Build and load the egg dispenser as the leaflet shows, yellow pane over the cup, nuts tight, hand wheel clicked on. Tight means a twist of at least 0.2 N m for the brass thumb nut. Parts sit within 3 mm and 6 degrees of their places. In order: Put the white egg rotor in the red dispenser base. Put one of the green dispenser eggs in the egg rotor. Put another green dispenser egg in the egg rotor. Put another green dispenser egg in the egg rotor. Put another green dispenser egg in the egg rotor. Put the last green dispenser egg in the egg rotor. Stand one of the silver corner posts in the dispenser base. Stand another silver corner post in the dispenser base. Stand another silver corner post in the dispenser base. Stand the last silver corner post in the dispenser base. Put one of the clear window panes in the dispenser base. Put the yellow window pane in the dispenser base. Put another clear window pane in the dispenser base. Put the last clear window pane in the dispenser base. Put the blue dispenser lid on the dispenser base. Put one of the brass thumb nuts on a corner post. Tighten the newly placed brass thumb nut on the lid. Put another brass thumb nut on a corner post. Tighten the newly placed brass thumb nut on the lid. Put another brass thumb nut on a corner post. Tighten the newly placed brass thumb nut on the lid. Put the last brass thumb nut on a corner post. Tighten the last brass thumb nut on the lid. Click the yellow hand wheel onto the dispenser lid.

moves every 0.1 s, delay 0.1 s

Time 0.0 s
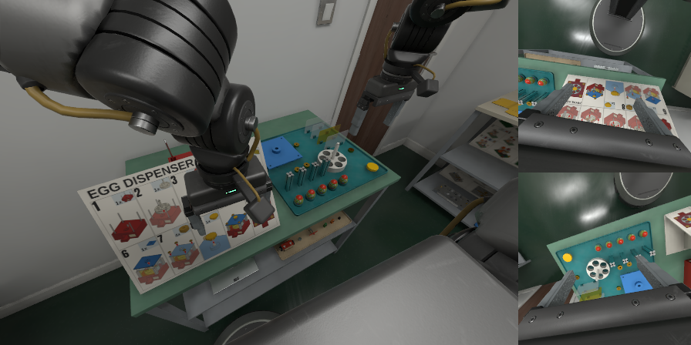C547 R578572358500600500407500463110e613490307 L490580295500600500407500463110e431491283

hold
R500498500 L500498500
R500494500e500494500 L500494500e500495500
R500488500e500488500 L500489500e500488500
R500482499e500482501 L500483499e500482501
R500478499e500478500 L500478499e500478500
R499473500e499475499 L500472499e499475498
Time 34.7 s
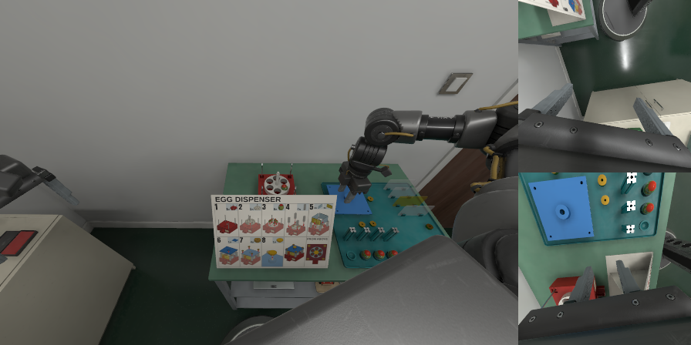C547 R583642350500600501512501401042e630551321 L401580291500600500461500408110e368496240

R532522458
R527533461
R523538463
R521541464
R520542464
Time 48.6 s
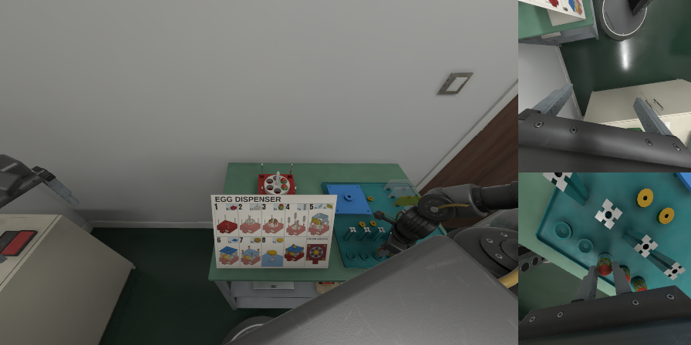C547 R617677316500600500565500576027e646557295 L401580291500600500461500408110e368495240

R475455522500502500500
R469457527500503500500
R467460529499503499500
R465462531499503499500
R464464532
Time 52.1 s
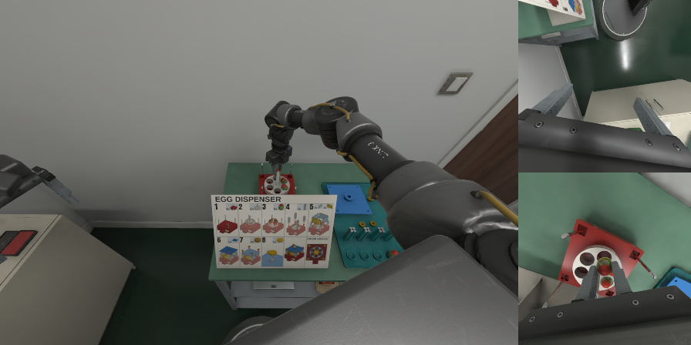C547 R524658400500600500580500561027e552563351 L401580291500600500461500408110e369495240

hold
hold
hold
R500505500
R499510500
R498517499
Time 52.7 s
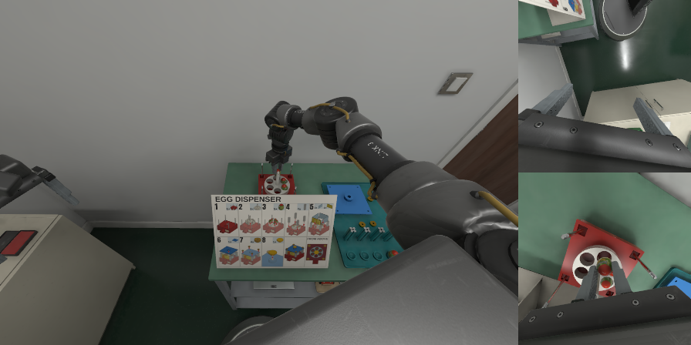C547 R524658401500600500580500561027e551564351 L401580291500600500461500408110e369495240

R498519500
R499518499
R500513500
R500509500
R501507500500500500510
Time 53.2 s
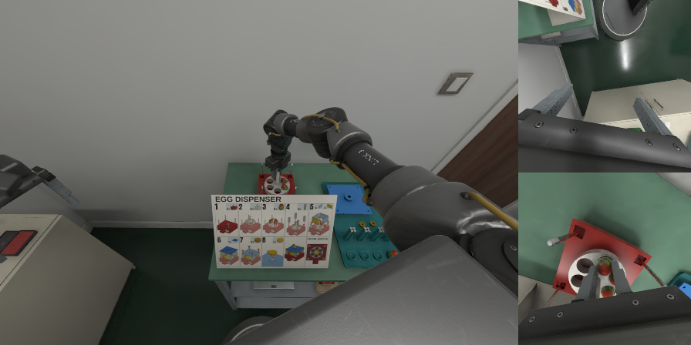C547 R524666400500600500580500561027e547570349 L401580291500600500461500408110e369495240

R501503500500500500508
R500501500
hold
R500500500
hold
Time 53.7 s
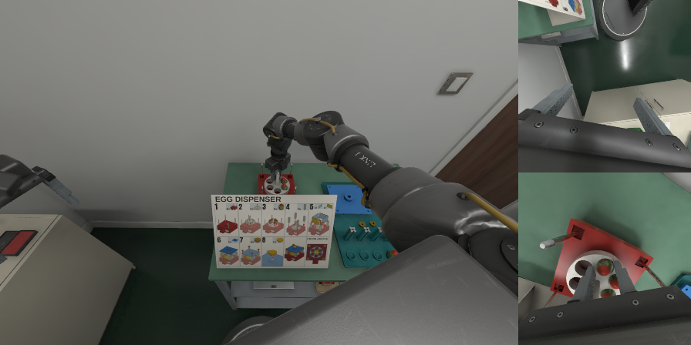C547 R524668400500600500580500561035e546572349 L401580291500600500461500408110e369495240

hold
R500499500
R500493500
R500485500
R500470500
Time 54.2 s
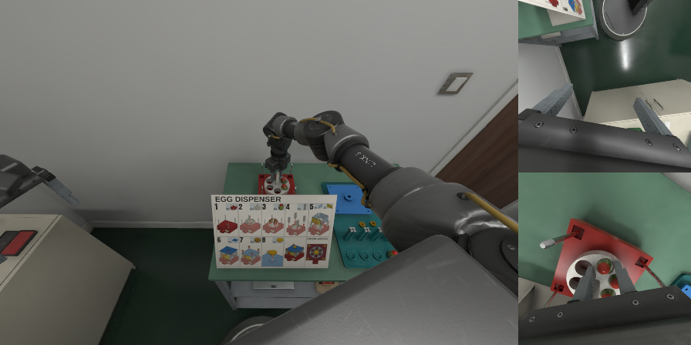C547 R524668400500600500580500561035e546571349 L401580291500600500461500408110e369495240

R501456500
R502445498
R506444495500501500500
R515457488500506500500
R526473480499512500508e547477500
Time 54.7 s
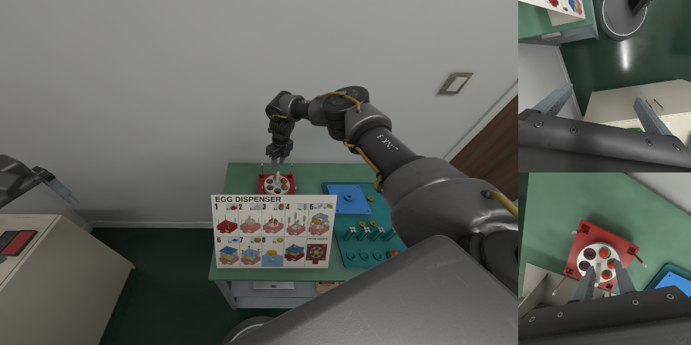C547 R524647400500600501580500560035e557556352 L401580291500600500461500408110e369495240

R537490471499518500500e557486495
R544497467499520500500e561488492
R548501463499521500500e563491488
R549502462499522500500e561494484
R548502462499522500500
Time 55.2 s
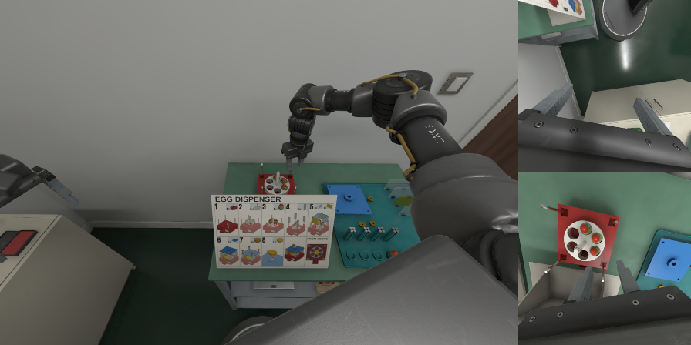C547 R541640386500600501593500536043e584548349 L401580291500600500461500408110e368495240

R547502462499522500500
R547501463499521500500
R548502463499521500500
R548502463500521500500
R547502463500521500500
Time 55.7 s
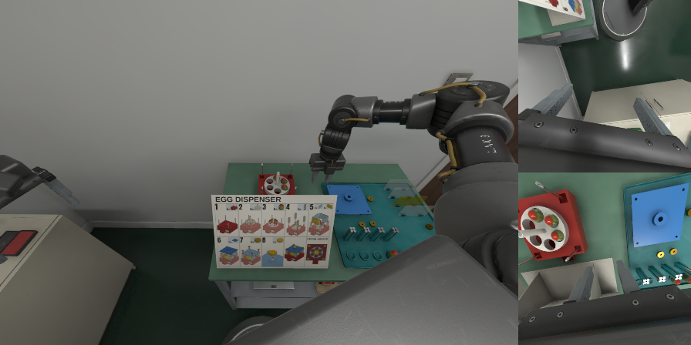C547 R565641368500600500600500500043e611549337 L401580291500600500461500408110e369495240

R546502464499521500500
R545504465499521500500
R544509466500521500500
R545515465500521500500
R544521466499521500500
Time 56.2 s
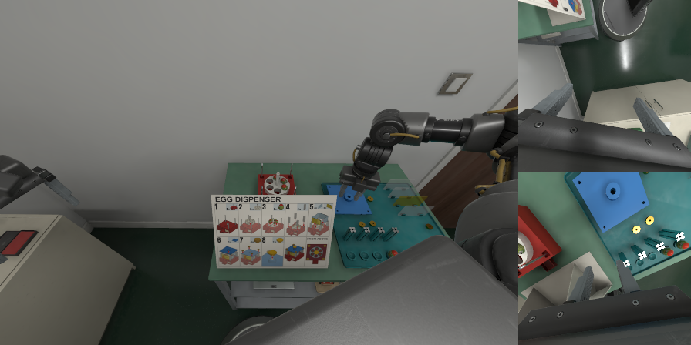C547 R587643350500600500594500465043e633552318 L401580291500600500461500408110e369495240

R543525466499521500500
R543527467500521500500
R542526467500521500500
R542526467500521499500
R542526467500521500500e515500462
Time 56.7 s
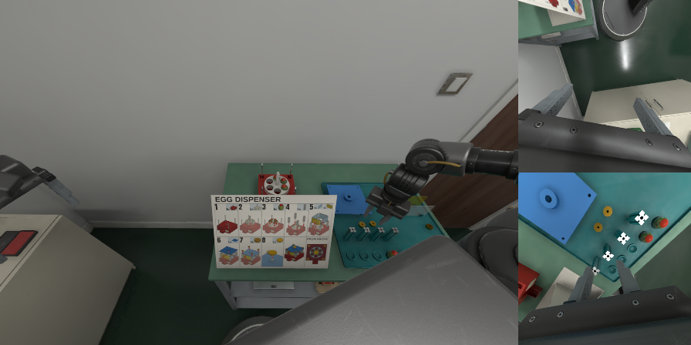C547 R608655334500600500575500434043e646555297 L401580291500600500461500408110e368495240

R543526467500521500500e513501463
R541526469500521500500
R534526473500517500500
R525524480500513500500e502495497
R514521489501507500500e498496509
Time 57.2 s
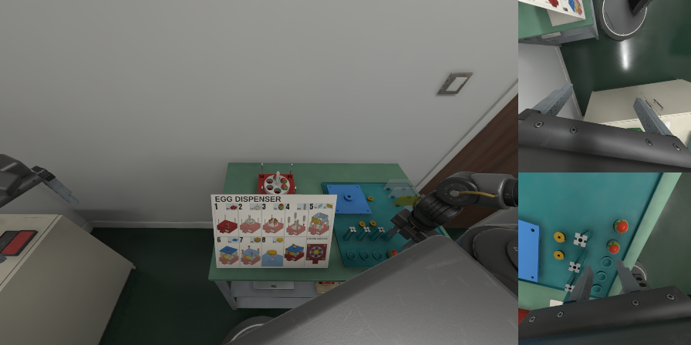C547 R628667319500600499548500412043e651554283 L401580291500600500461500408110e368495240

R506518495e496498514
R500511499
R500504500500500500500
hold
R500499500
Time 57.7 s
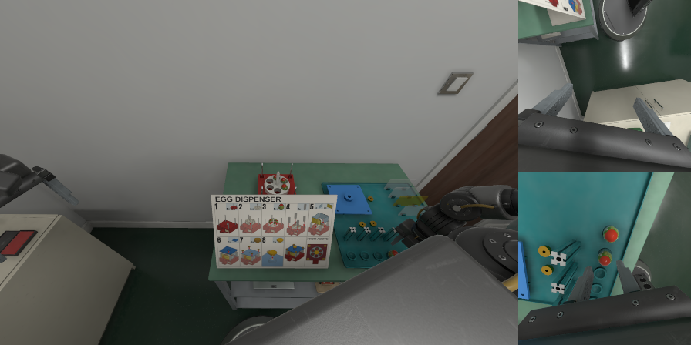C547 R632675315500600500543500410043e650553286 L401580291500600500461500408110e369495240

hold
hold
hold
hold
R499500500
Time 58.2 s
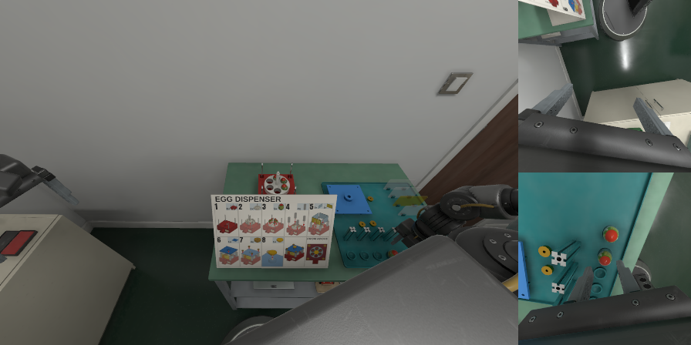C547 R632675315500600500543500410043e650553286 L401580291500600500461500408110e369495240

hold
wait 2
R500504500
R500510500
R500517500
R501520499
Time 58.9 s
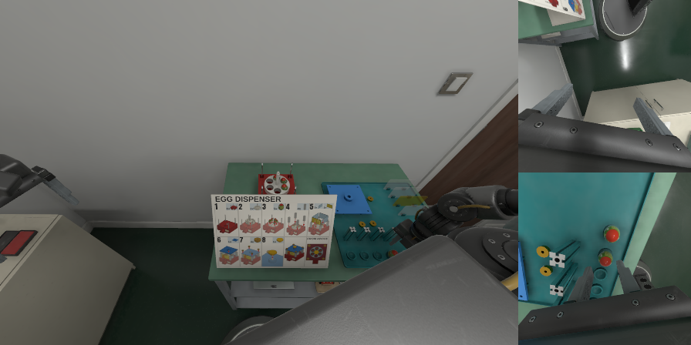C547 R631677316500600500543500410043e650554288 L401580291500600500461500408110e369495240

R500518500
R501513500
R500507500
hold
hold
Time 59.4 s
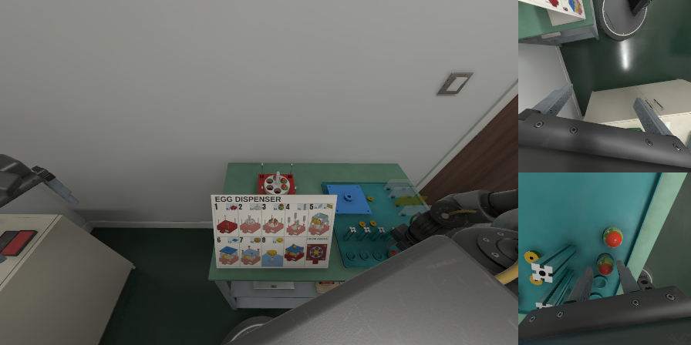C547 R631684315500600500543500410043e647557294 L401580291500600500461500408110e369495240

R500499499500500500480
hold
hold
hold
hold
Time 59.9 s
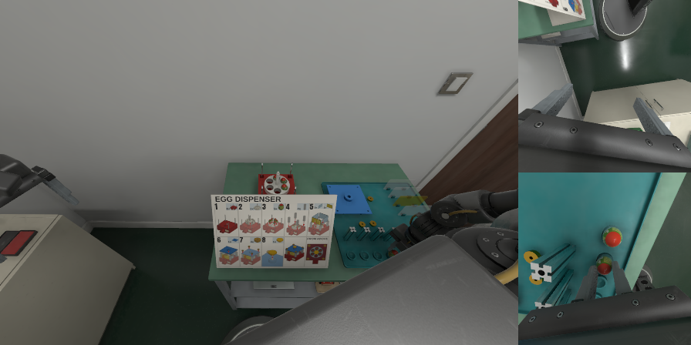C547 R631684315500600500543500410027e647557294 L401580291500600500461500408110e369495240

hold
R500500500500500500495
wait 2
R500494501
R499485501
R495472504e508487484
R488462507500501500500e508485483
R477457514500502499500
R467459521500503500500
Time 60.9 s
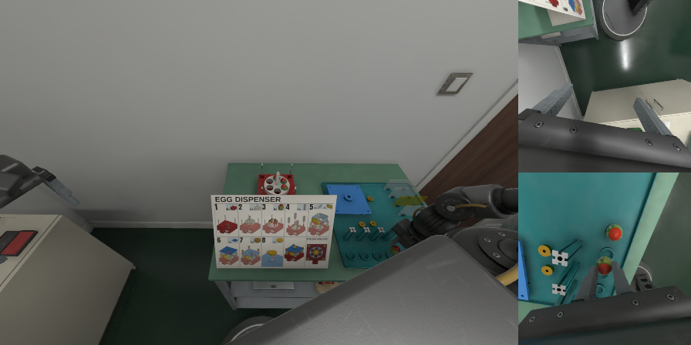C547 R629675317500600500542500409027e649553288 L401580291500600500461500408110e368495240

R460462527500504500500
R458466529499504500500
R457469530499504500500
R456470530499504500500
R454470530500504500500
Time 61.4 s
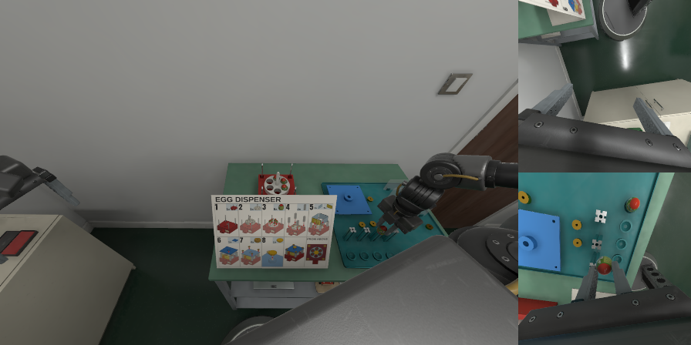C547 R612657329500600500537500407027e648553293 L401580291500600500461500408110e369496240

R454472530500503500500
R453475531499503500500
R452478532499503500500
R451484533500504500500e464499548
R451489533500504500500e461492546
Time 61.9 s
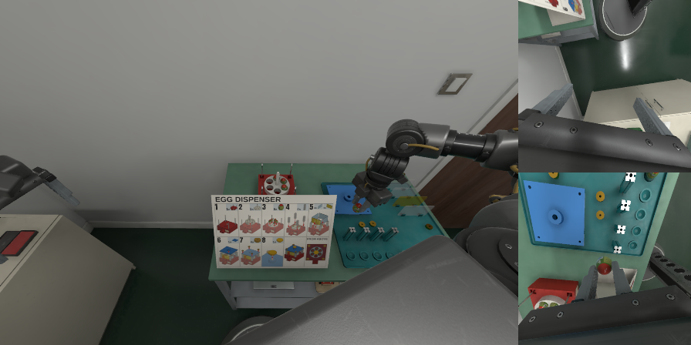C547 R589643345500600500531500405027e637556313 L401580291500600500461500408110e368496240

R450492534500504500500e455484546 Le500501500
R449493534500503500500e451480544 Le500500501
R450494534501503499500e448477540
R450494534501504500500e449483534
R450494533500504500500e447487530
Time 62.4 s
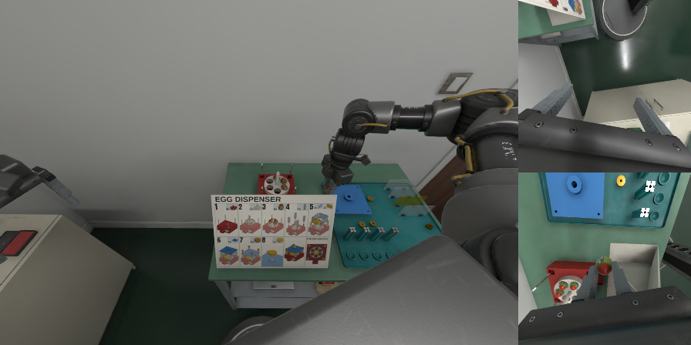C547 R565639361500600500525500403027e615549335 L401580291500600500461500408110e368495240

R450494533500504500500e444488527
R450494534500503500500e444488523
R450494534501503500500
R449494534501503500500
R449494533501504500500
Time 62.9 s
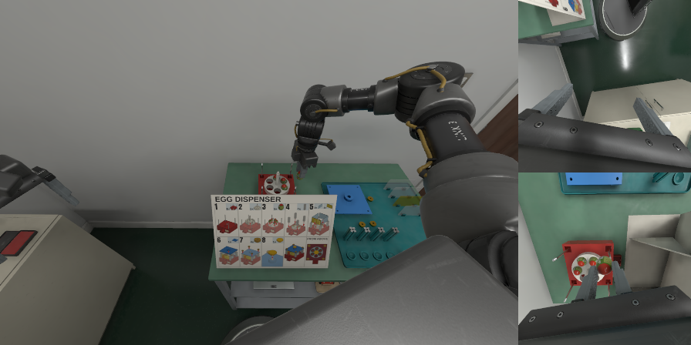C547 R541636378500600499519499402027e587543348 L401580291500600500461500408110e369495240

R450496534501504500500
R453502532501504500500
R464520525
R477539516
R490550508500501500500
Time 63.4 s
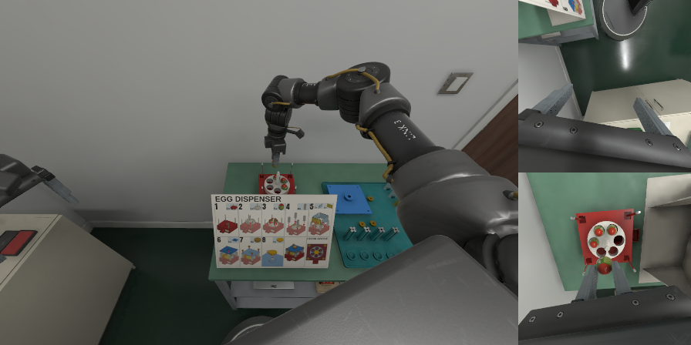C547 R518636394500600500513500401027e557546352 L401580291500600500461500408110e369495240

R498550503
R502539500
R502526499
R501512500
hold
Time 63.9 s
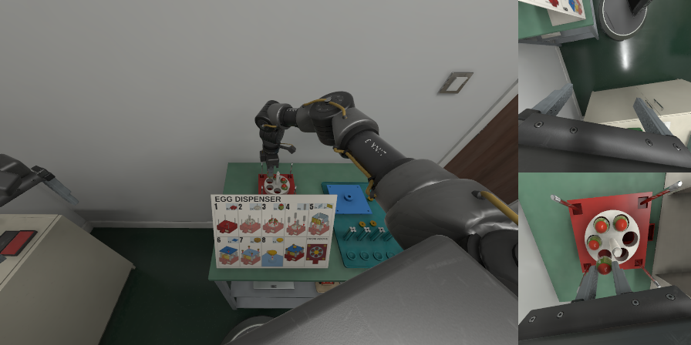C547 R515656396500600499512499401027e548561351 L401580291500600500461500408110e368495240

hold
hold
hold
hold
hold
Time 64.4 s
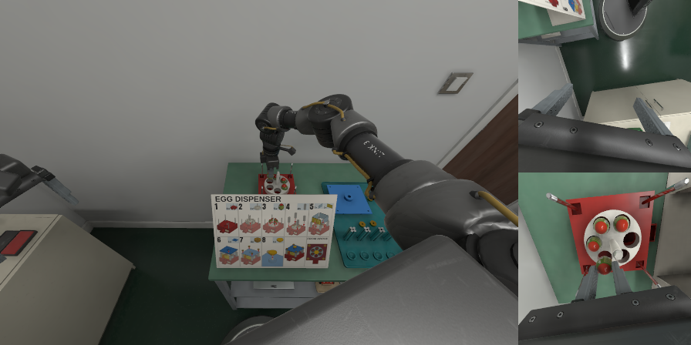C547 R515658396500600500512500401027e548562351 L401580291500600500461500408110e369495240

hold
hold
R500500499
hold
R501500499
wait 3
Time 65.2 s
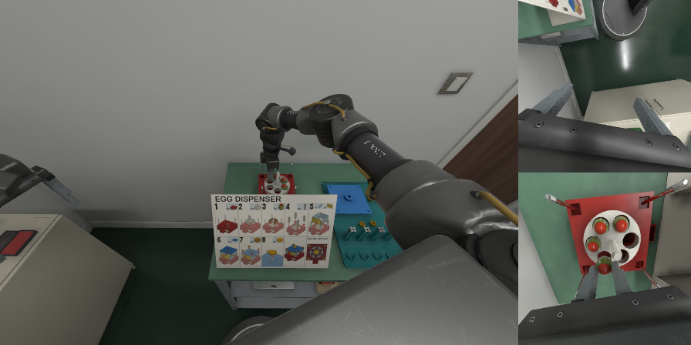C547 R515658395500600500513500401027e548562351 L401580291500600500461500408110e369495240

R500504500
R499510500
R499517500
R500520500
R500518500
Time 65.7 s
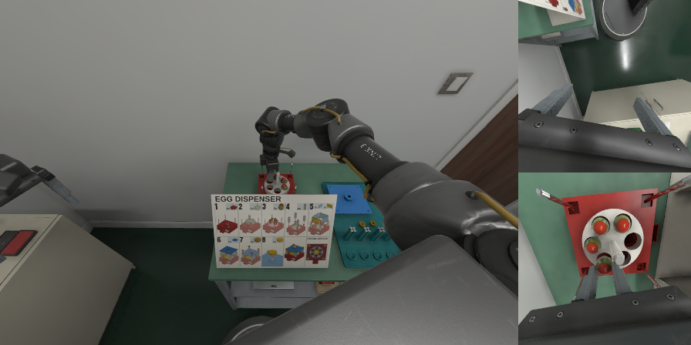C547 R515662396500600499512499401027e547564350 L401580291500600500461500408110e369495240

R500514500501500500500
R500509500
R500506499500500500510
R500503499500500500508
hold
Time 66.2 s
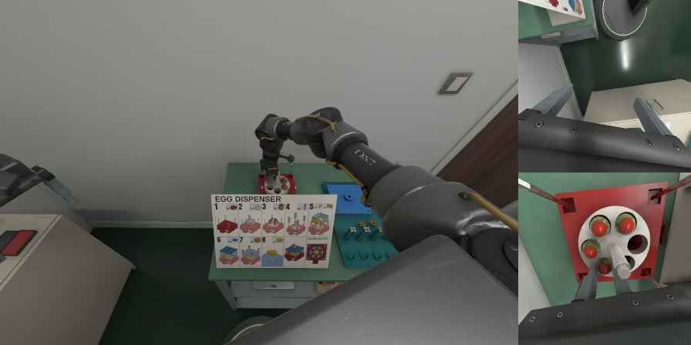C547 R515668395500600500512500401027e544569349 L401580291500600500461500408110e369495240

hold
hold
hold
R500494500
R500486500
R500472500
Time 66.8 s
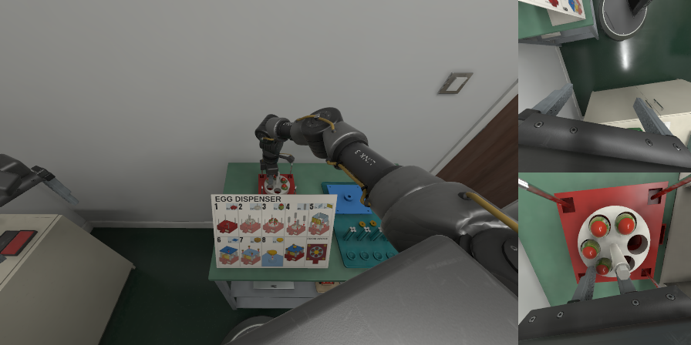C547 R515667395500600500512500401035e545569349 L401580291500600500461500408110e369495240

R501459500
R501448500
R505446497e519459505
R517454489499498500500e535463505
R533468480499496500508
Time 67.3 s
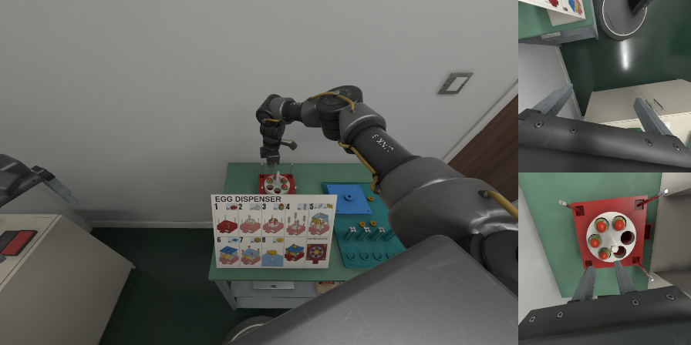C547 R515648395500600501513501401035e552555352 L401580291500600500461500408110e369495240

R545485472499495500500
R550495471500495500500
R552502469499495500500
R551502469499494500500
R549501469499494500500
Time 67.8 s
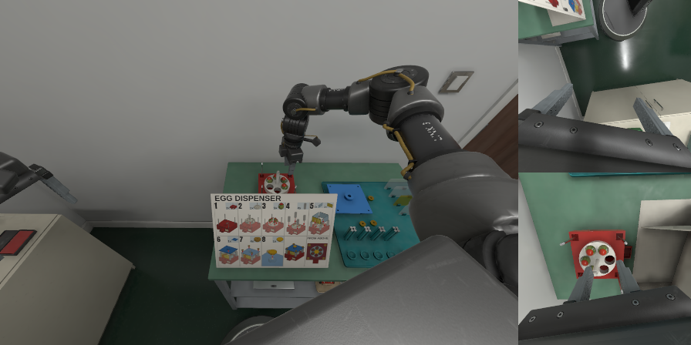C547 R535638383500600501520501402043e580546350 L401579291500600500461500408110e369495240

R550501468500494500500e554496480
R551502468500494500500
R551502469499495500500
R552503469499495500500
R551501469499494500500
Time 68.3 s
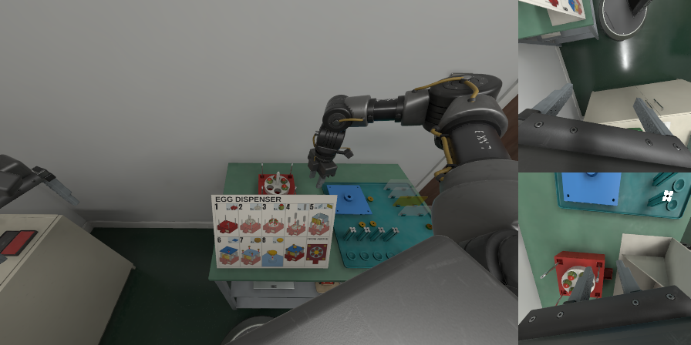C547 R560641368500600500530500405043e608546339 L401580291500600500461500408110e369496240

R550502469500494500500
R549503469500494500500
R550507469500495500500
R550511469499495500500
R549516470499494500500
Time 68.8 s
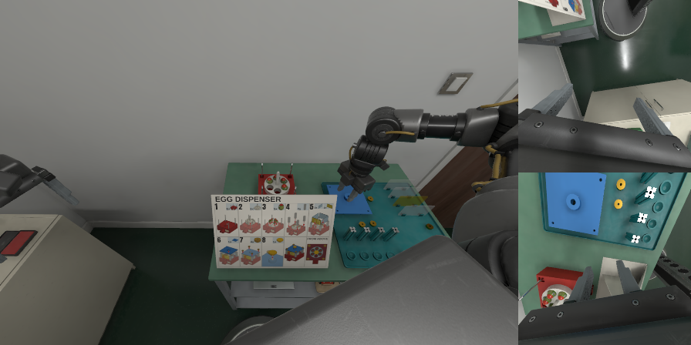C547 R582641354500600500538501408043e631549321 L401580291500600500461500408110e369495240

R548520471500494500500
R547522472500494500500
R547522471500495499500
R547522471500495499500
R546522471500495500500e517506457
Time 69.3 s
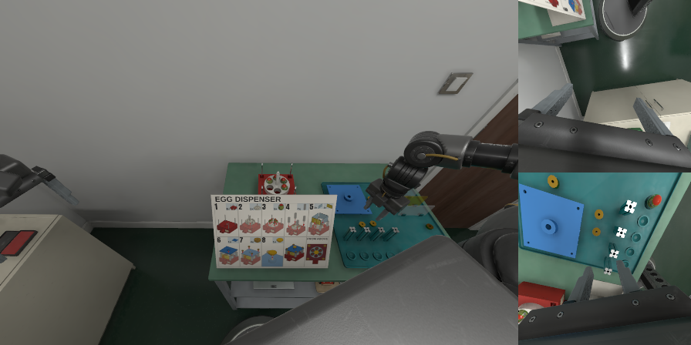C547 R608651338500600500548500412043e645554299 L401580291500600500461500408110e368495240

R547523471500494500500e516506457
R546522472501494500500e512506461
R547523471500494500500e510503464
R546522472500495500500
R541524475500495500500e504498483
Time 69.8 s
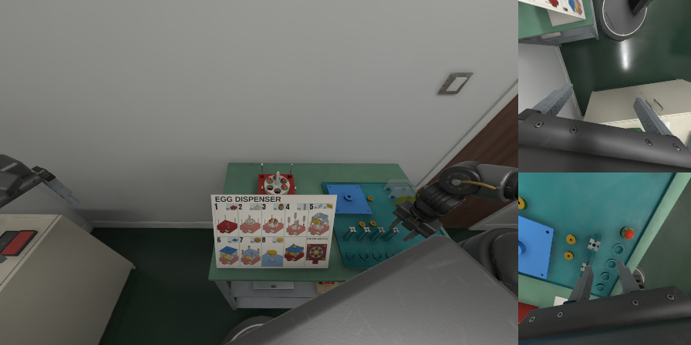C547 R631663324500600500556500417043e652557280 L401580291500600500461500408110e368495240

R533525480501496499500e501493498
R520523488e498493511
R509517495e497495515
R502509499500500500500
R500503500
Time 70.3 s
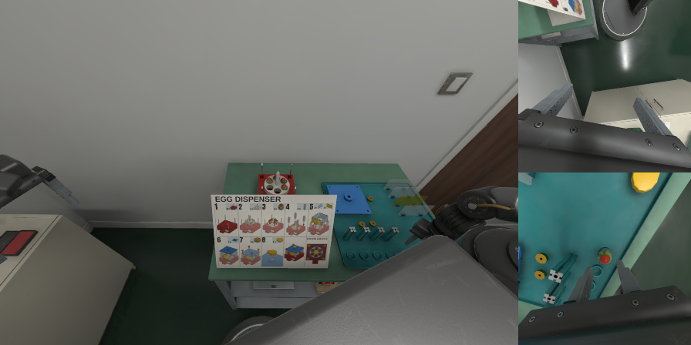C547 R644674315500600500560500420043e652555279 L401580291500600500461500408110e368495240

hold
hold
R500504500
R500510500
R500517500e495501520
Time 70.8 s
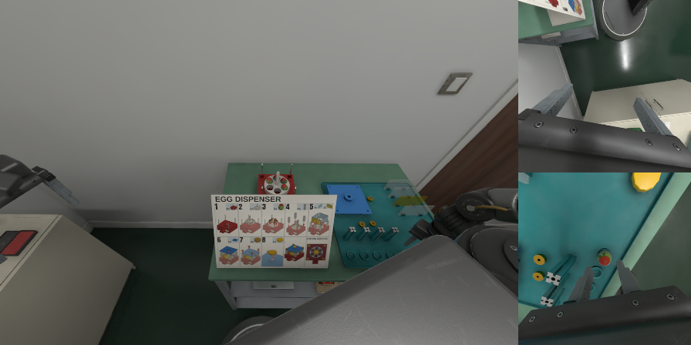C547 R645675315500600500560500420043e652555281 L401580291500600500461500408110e368496240

R500520500e492503526
R500518500
R500513501
R500507499
hold
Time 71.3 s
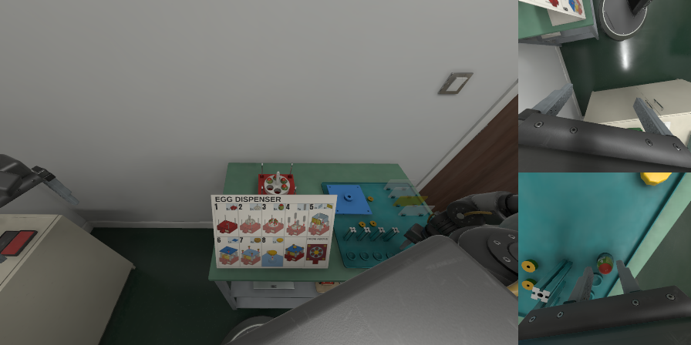C547 R645683315500600500560500420043e649556290 L401580291500600500461500408110e369495240

hold
R500499500500500500480
hold
hold
hold
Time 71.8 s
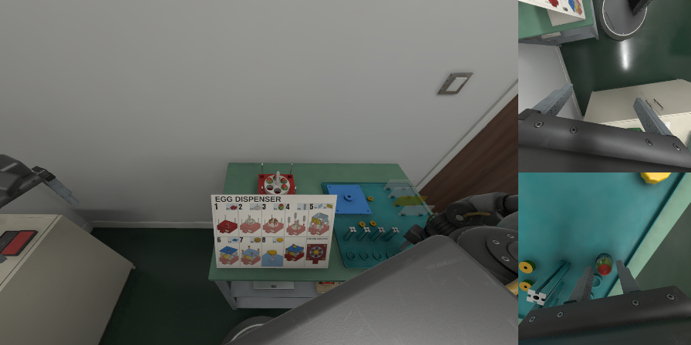C547 R645684315500600500560500420035e649556291 L401580291500600500461500408110e369495240

hold
hold
R500500500500500500495
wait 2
R499494500
R498485501e506492489
R495470504e508484480
R492458507500498500500e508481477 Le500499501
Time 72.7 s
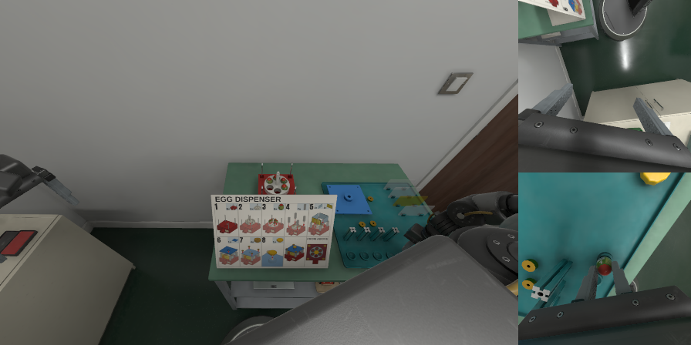C547 R644681315500600500560500420026e649555288 L401580291500600500461500408110e368495240

R483451515500496500500
R475453522500495500500
R465461531500494500500
R459471535499494500500
R454479538499494500500
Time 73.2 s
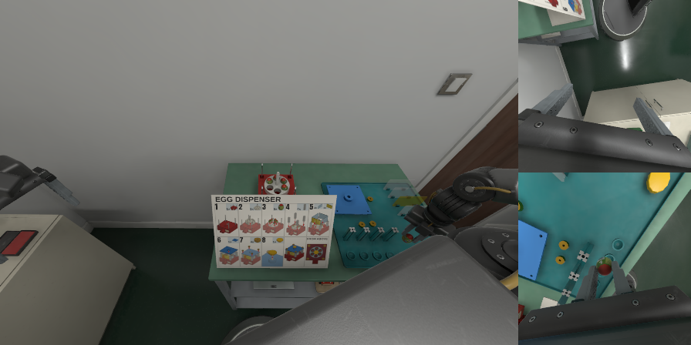C547 R635661324500600501565501424026e652549282 L401580291500600500461500408110e368496241

R452483538499494500500
R450484537500494500500
R450484535500494500500
R449484534500494500500
R449485532500494500500
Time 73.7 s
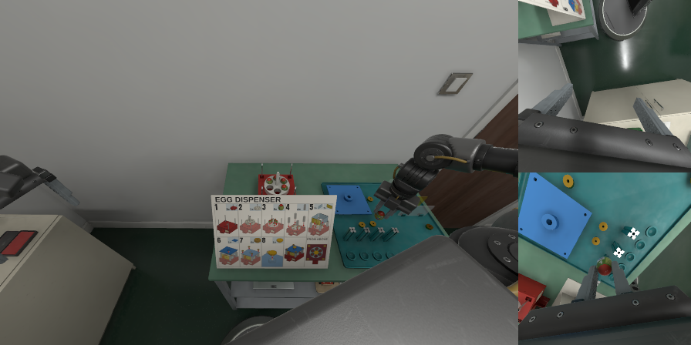C547 R612652342500600500572500431026e645554299 L401580291500600500461500408110e368496240

R448485532500494500500
R447485531500494500500e467502545
R447485530500494500500e463496545
R446485529500494500500e459488545
R446489528500494500500e456484542
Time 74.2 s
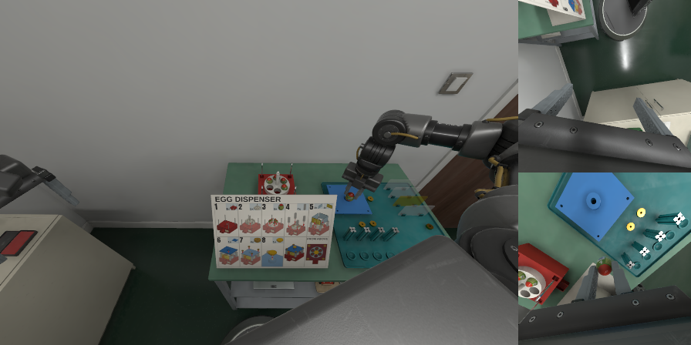C547 R587644357500600500579500439026e630556320 L401580291500600500461500408110e368495240

R445492527500495500500e452481540
R444494526500495500500e448481537
R444494524500494500500e448485532
R443495523500494500500e445489529
R442495521500494500500
